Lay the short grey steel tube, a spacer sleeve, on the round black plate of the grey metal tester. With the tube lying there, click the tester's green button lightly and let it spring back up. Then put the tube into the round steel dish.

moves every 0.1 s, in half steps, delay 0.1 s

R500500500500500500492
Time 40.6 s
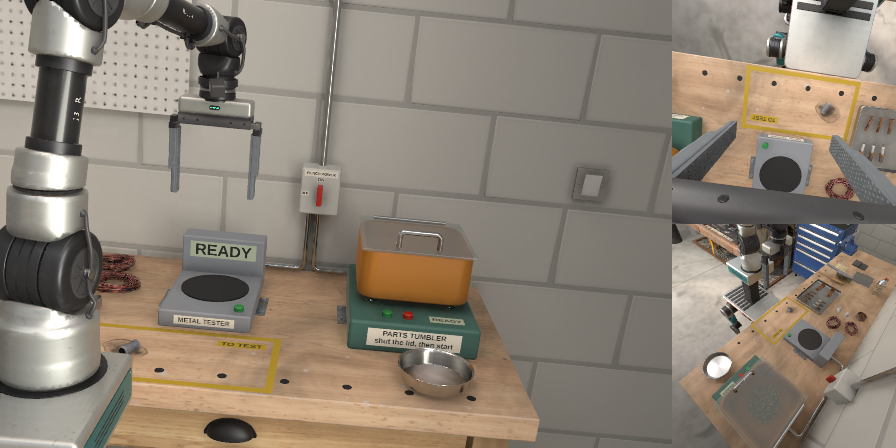C517 R452586568500600500400500501128e417501488

R491516498502504499500
R476540496506510500486
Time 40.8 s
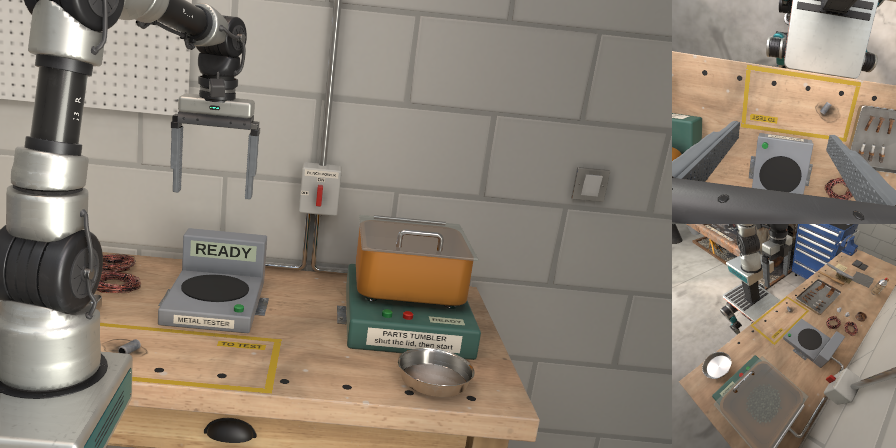C517 R452586568500600500400500501120e417501488

R457570496508516500500
R442590494512520499488
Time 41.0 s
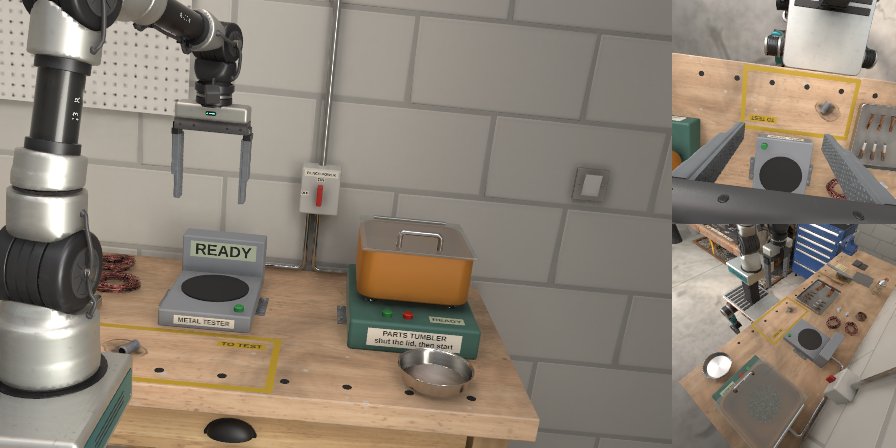C517 R450590567500600502400500504106e417501487

R434604494514524498500
R429610493516526497487
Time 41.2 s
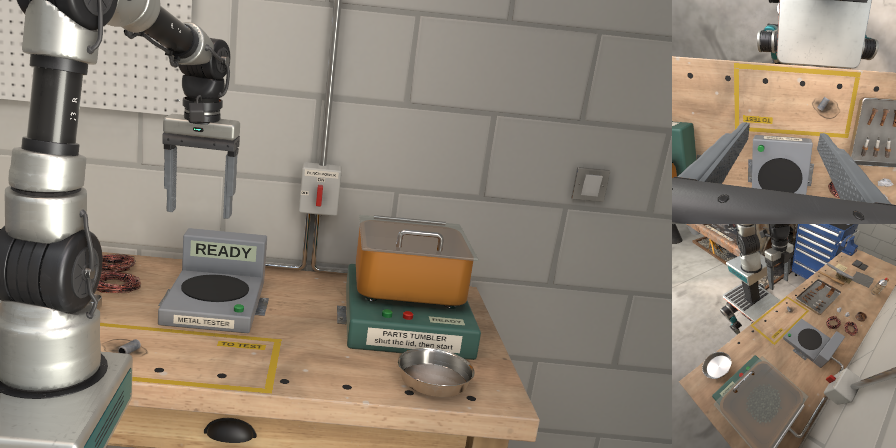C517 R445598567501600505401500511094e416500485

R429610493516526497500
R431612493514526498489
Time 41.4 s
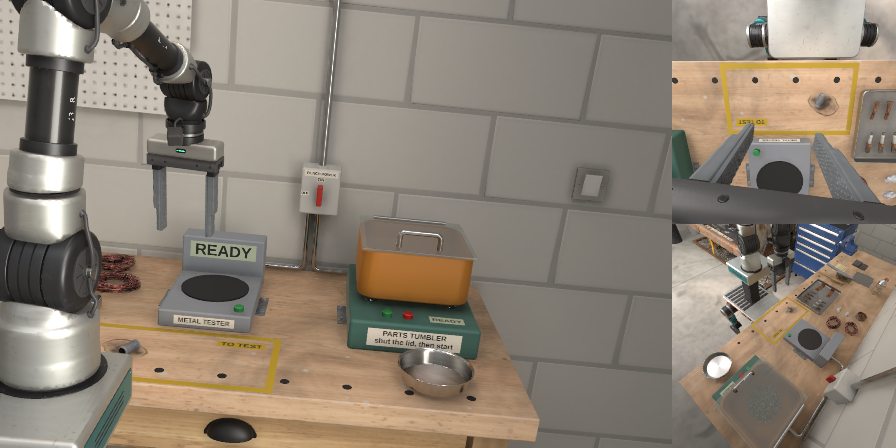C517 R439607566502600509402500518081e415500483

R429610493514526498500
R431612493513526496490
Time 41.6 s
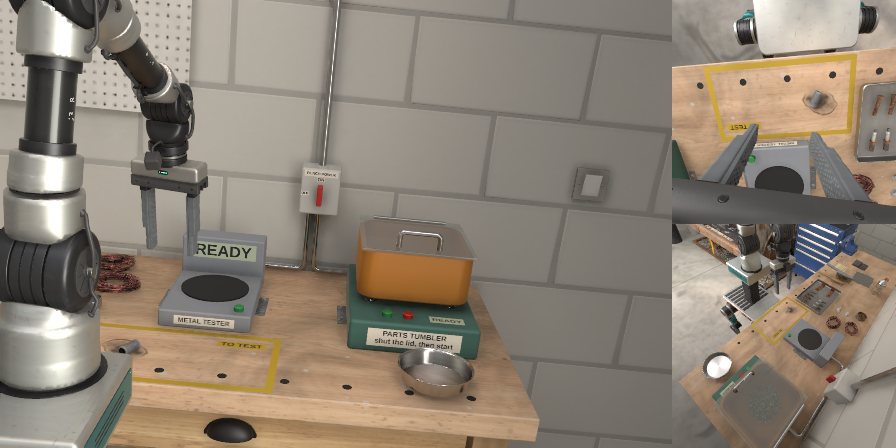C517 R434617566504599513403500526070e414500483

R432612495513524496500
R434614496513522496493
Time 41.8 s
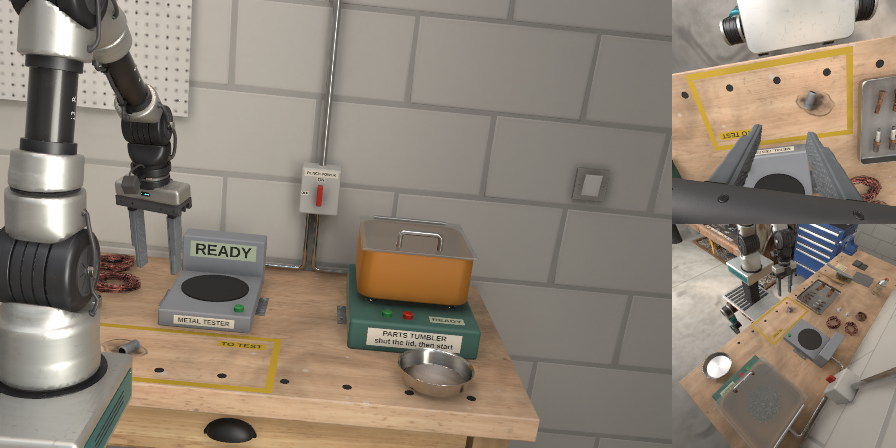C517 R428627565506598516406501533060e414500485

R437614499512520497500
R440614503510516497500
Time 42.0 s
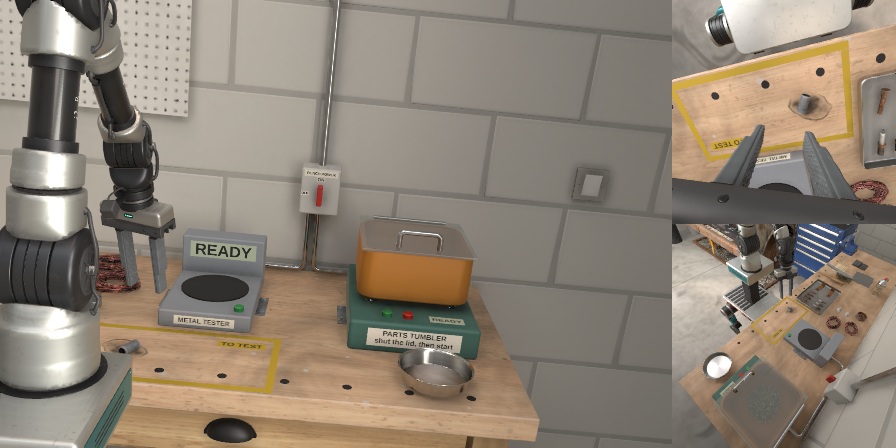C517 R423636565509598520408501539053e413501490

R448602507508512498500
R460586507506508498500
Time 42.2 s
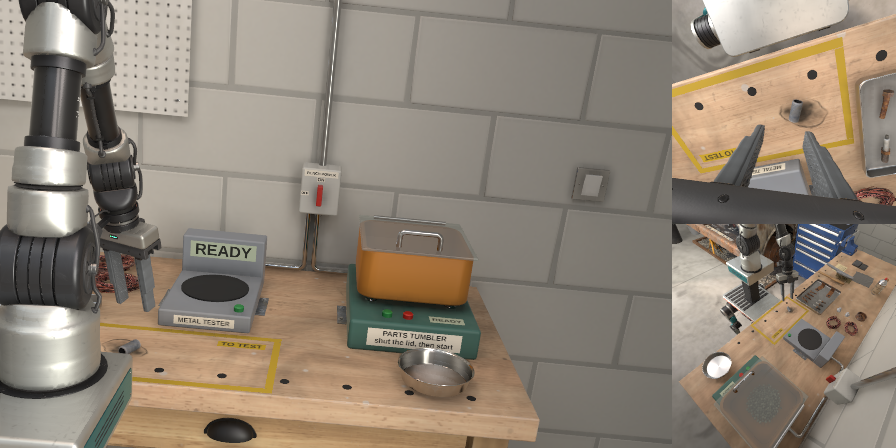C517 R418646565511597521410501543053e411503498

R474558505
R488532503
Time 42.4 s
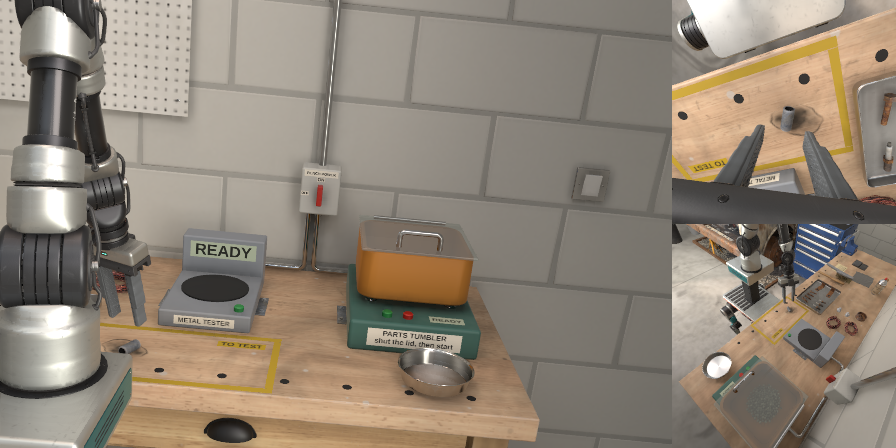C517 R414653566512597523411501545053e406506506

hold
hold
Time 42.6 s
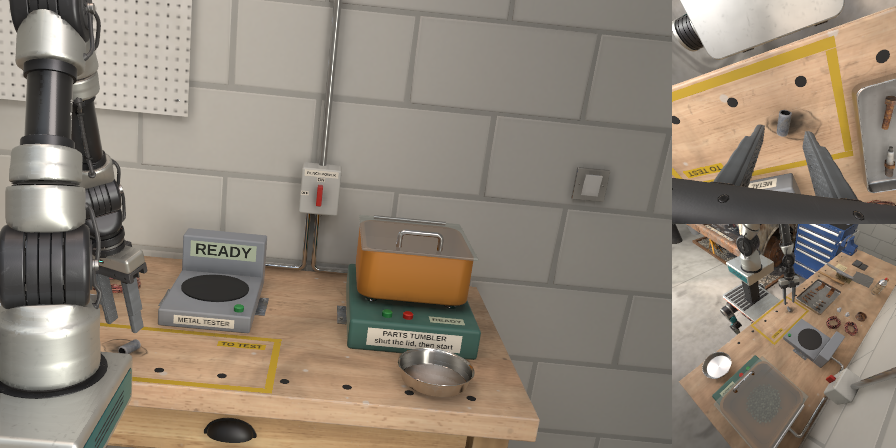C517 R413655566512596523411500546053e402508510

hold
R503520503
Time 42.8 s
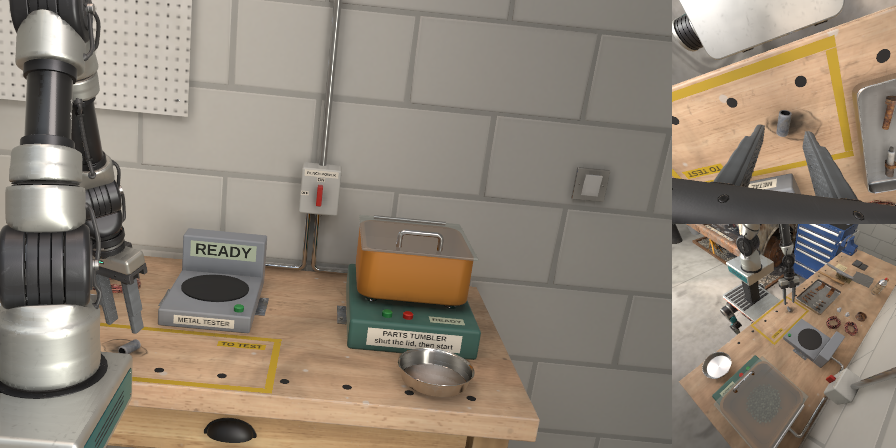C517 R413656566512596523411500546053e402508510

R504542507
R507560510
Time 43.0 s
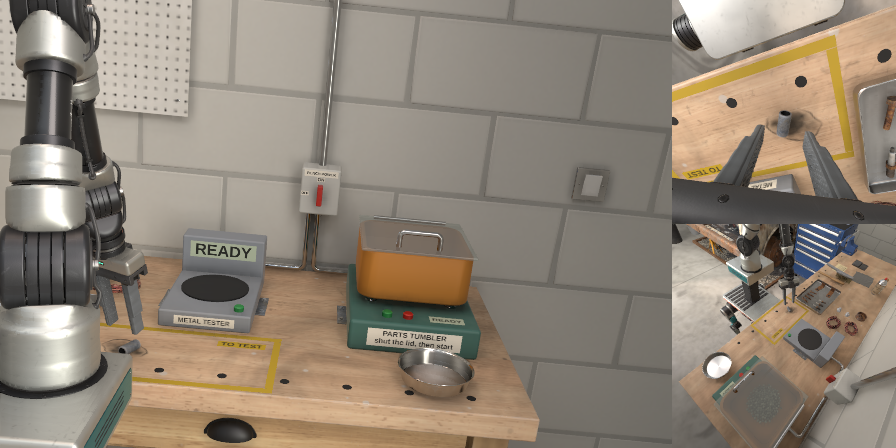C517 R414657566512596523411500546053e402508511

R508566512
R507558510
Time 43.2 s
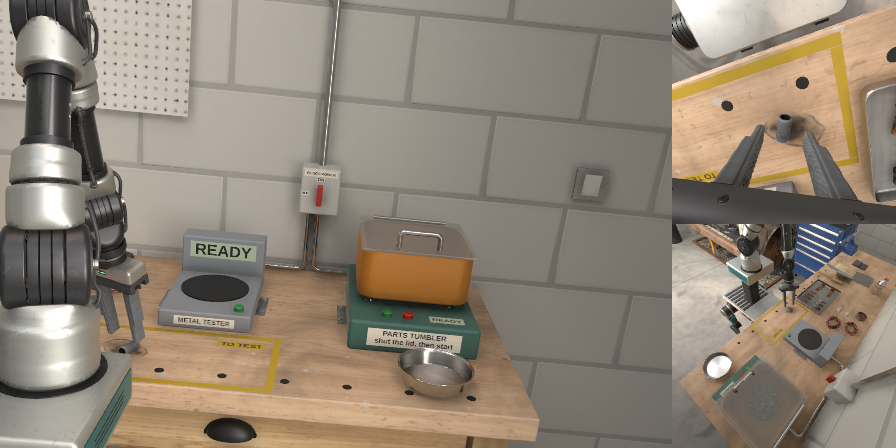C517 R414663567512597523411500546053e399511516

R507546509
R504528505
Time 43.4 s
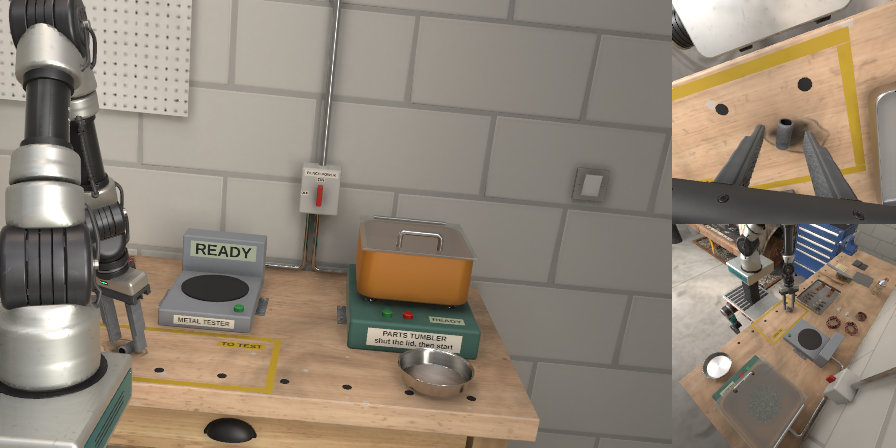C517 R415668568512597523411500546053e397515522

hold
hold
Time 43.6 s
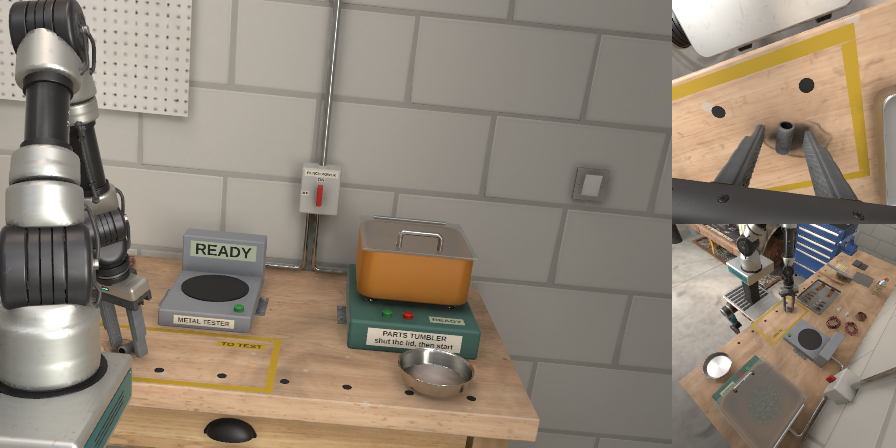C517 R415670569512596523411500546053e395518525

R500500500500500500460
R500500500500500500460
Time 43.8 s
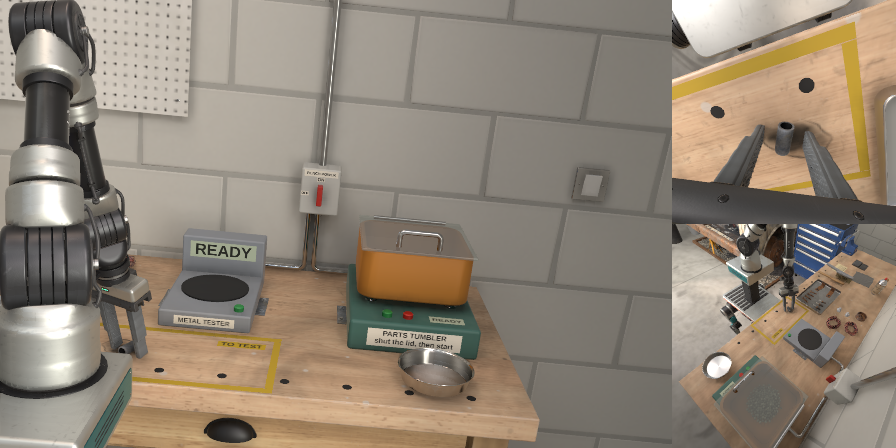C517 R415670569512596523411500546052e395518526

R500500500500500500460
hold
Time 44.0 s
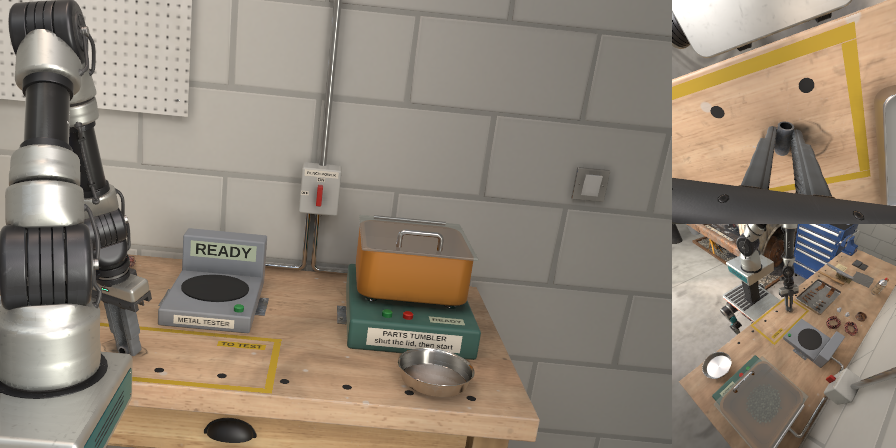C517 R415670569512596523411500546021e395518526

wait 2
R506472513
R514444527
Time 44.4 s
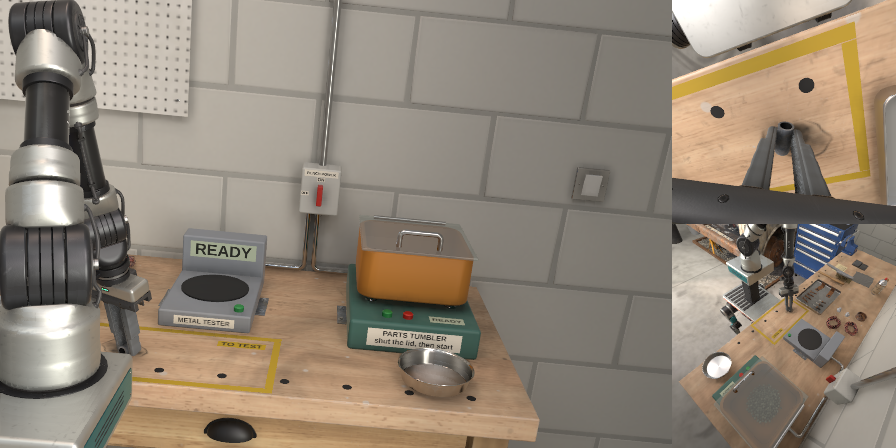C517 R415670569512596523411500546020e395518526

R525416549500498500500
R533404565500496500500
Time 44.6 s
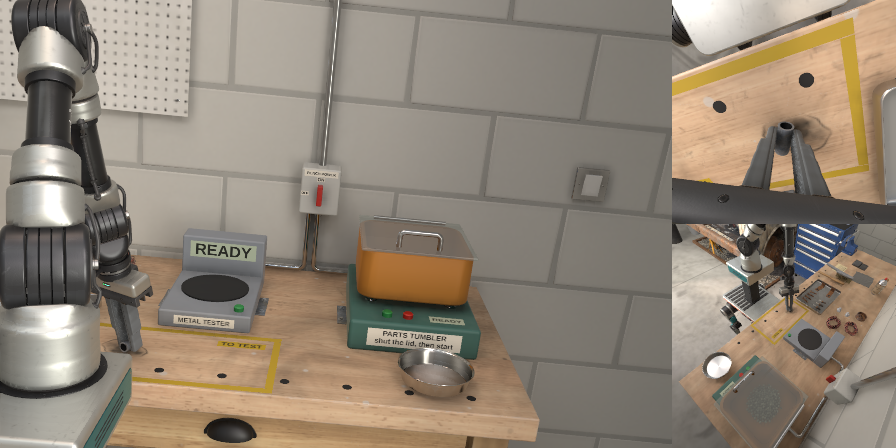C517 R416666571512596523411500546020e398516523

R543410585500494500500
R550422600500494500500
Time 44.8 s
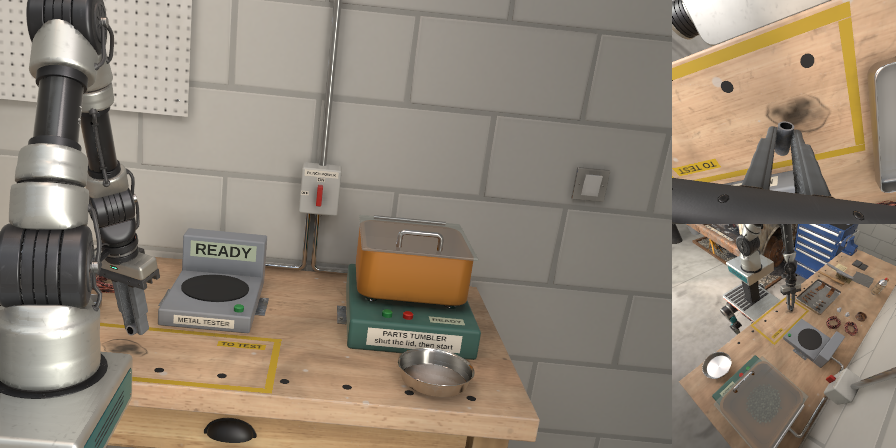C517 R418659575512596523411500545020e406512519

R555446611500494500500
R557468619501494502500
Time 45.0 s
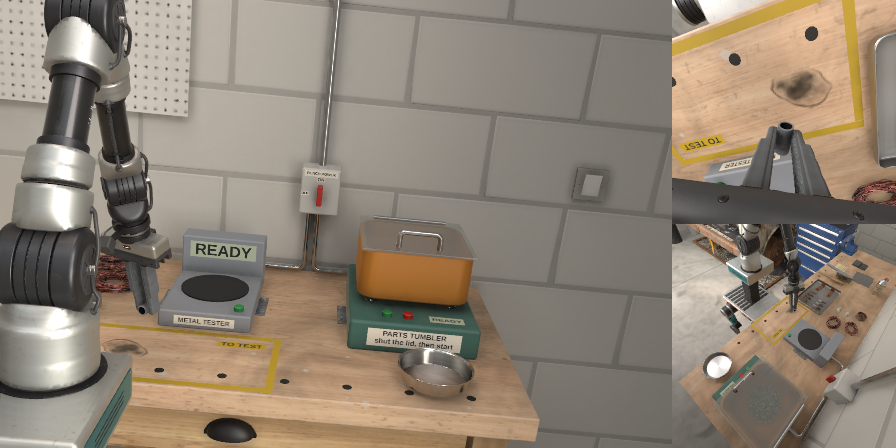C517 R422652583512597523410501543020e413511517

R560484622501494502500
R563492624500494500500
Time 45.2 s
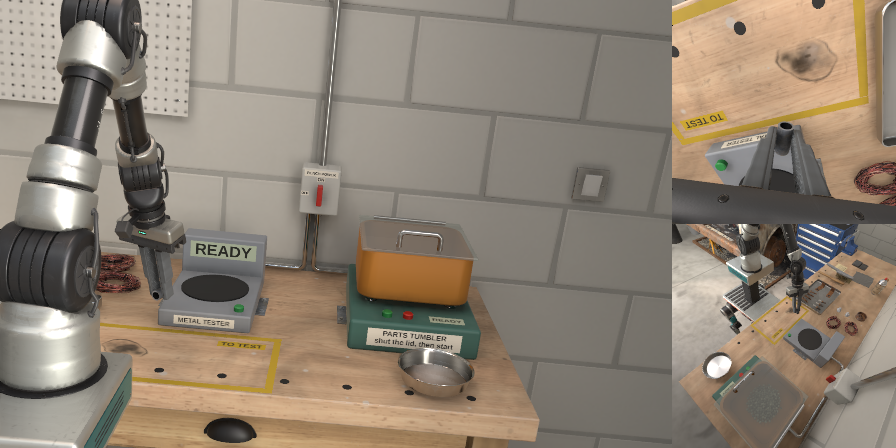C517 R427648593511597523409501542020e418512520

R563496624502494499500
R561498624502494499500
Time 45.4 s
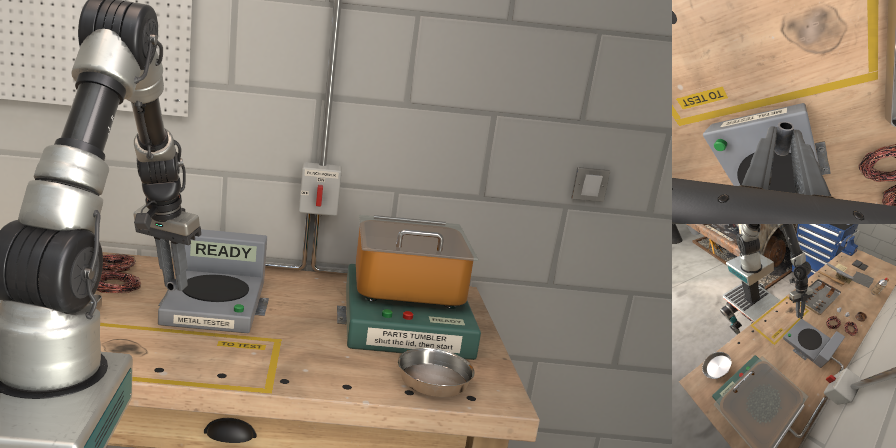C517 R432647604510597523408500540020e423516525

R561504624502494499500
R557514619502494499500
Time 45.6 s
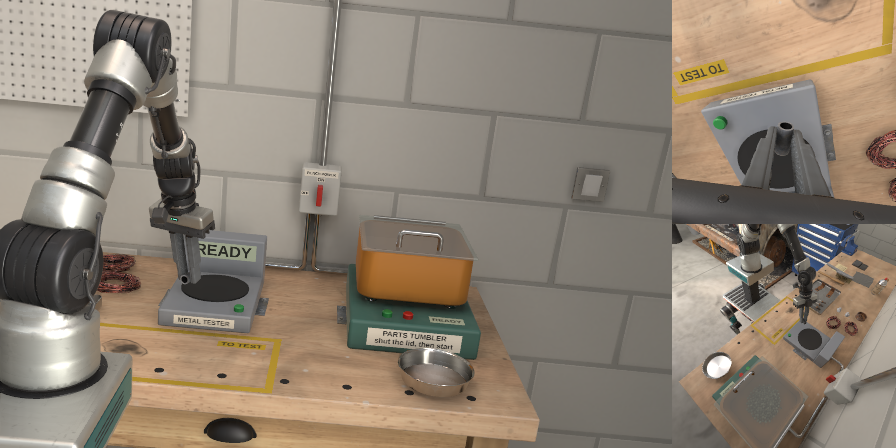C517 R437647614510597523408500539020e426521531

R548532594
R534548569502496499500
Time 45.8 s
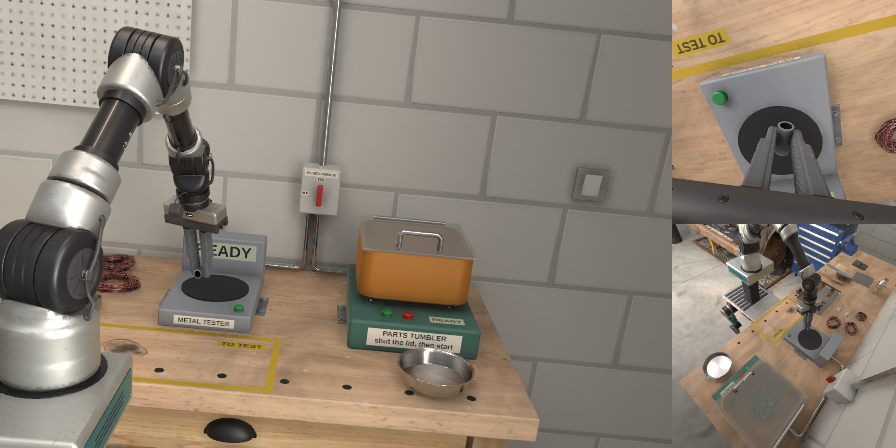C517 R442648625509597523407500537020e430528537

R520552540
R510548520
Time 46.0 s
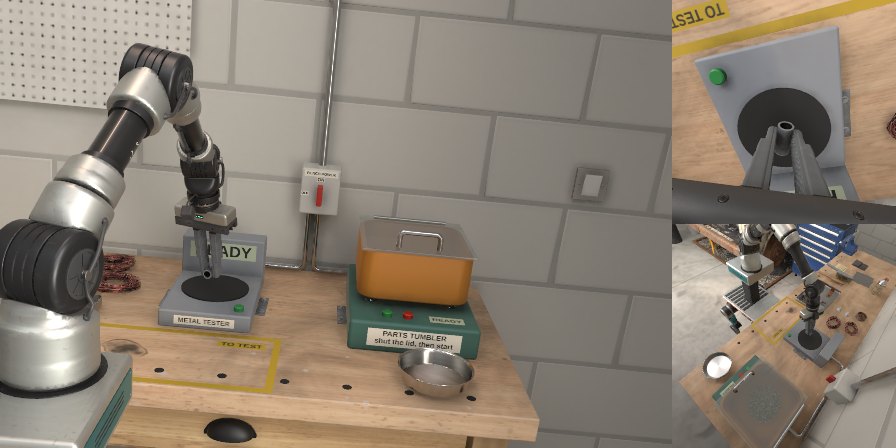C517 R445652631509597523407500536020e432534542

R504534507502500499500
R501522502
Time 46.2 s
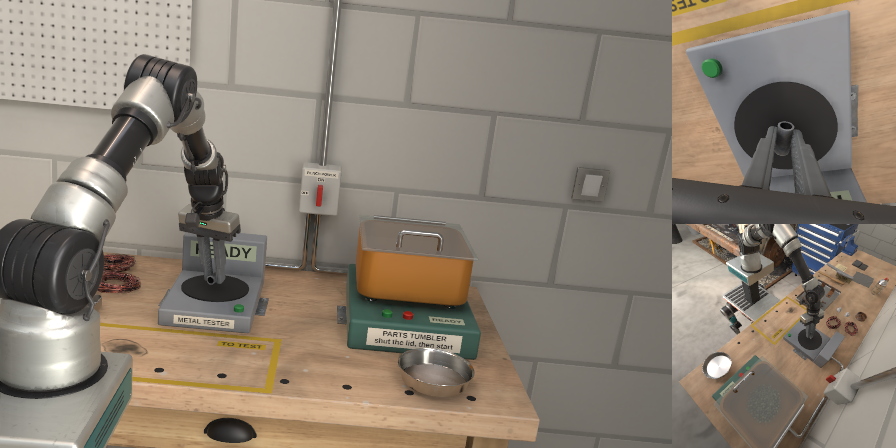C517 R446656634509597523406500535020e433538544

hold
R500506500500500500528
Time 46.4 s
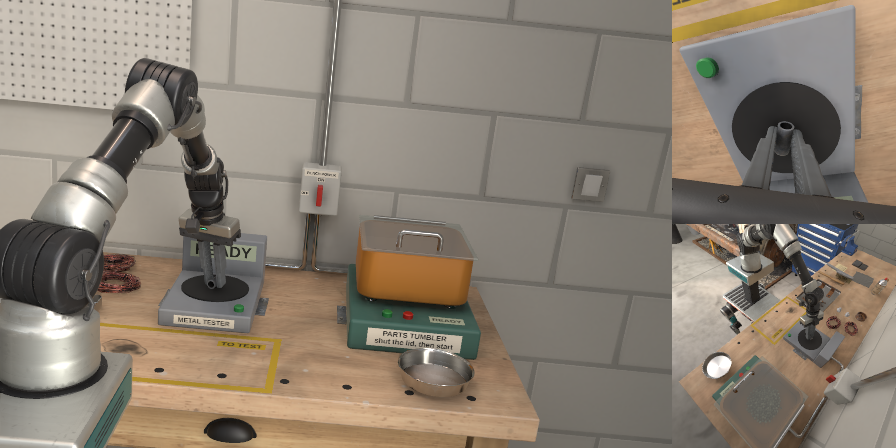C517 R447658634509597524406500535020e433539545

hold
R500500500
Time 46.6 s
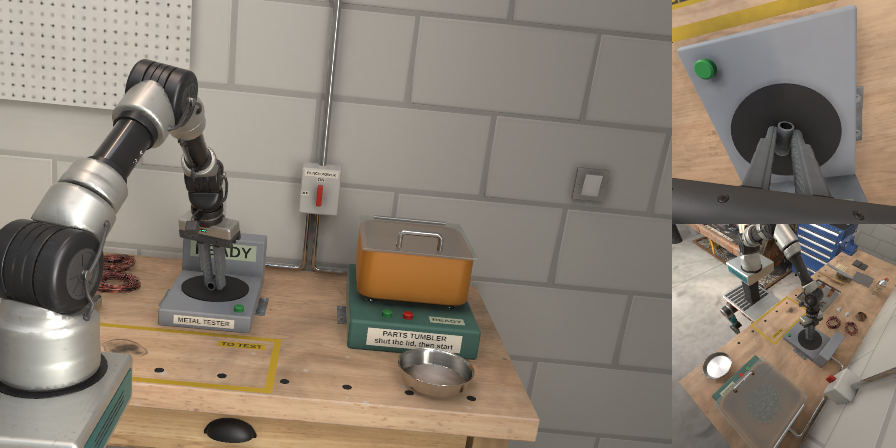C517 R447659634509597524406500535026e433539545

hold
hold
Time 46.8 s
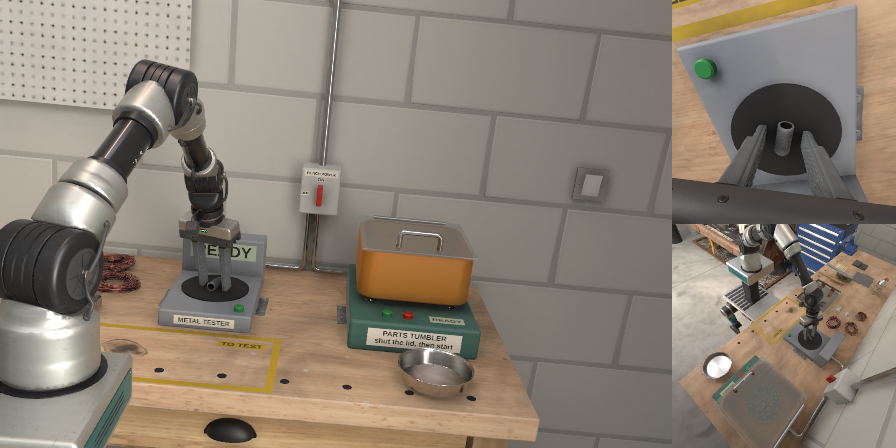C517 R447659634509597524406500535048e433539545

hold
R498472494
R499446484e504464470
R514426463e511444451
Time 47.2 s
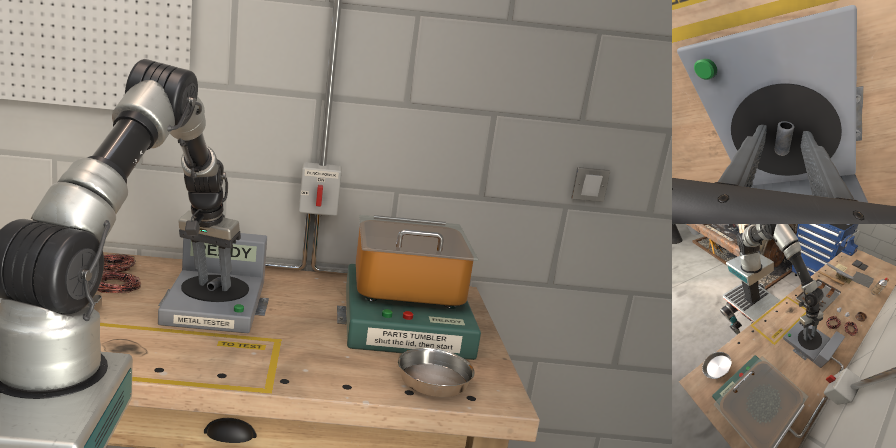C517 R447658634509597524406500535048e433538545

R534430438500500500460
R556454421500500500460
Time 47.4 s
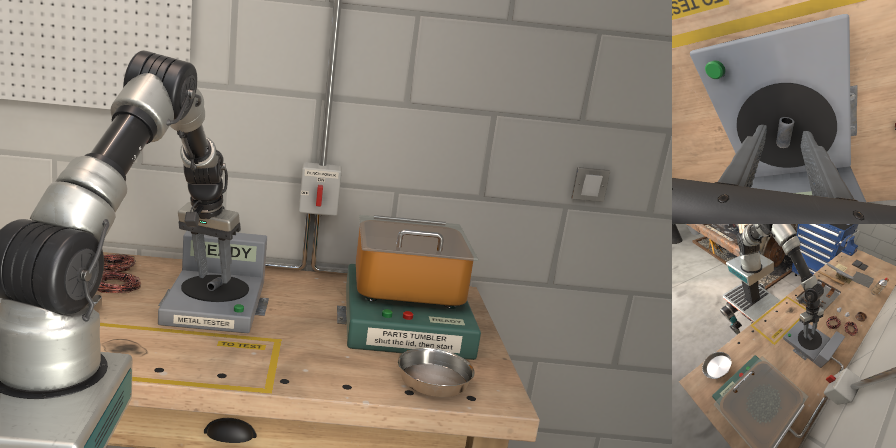C517 R447652631509597524406500535048e434534541

R572482411500500500460
R576510411498500501479
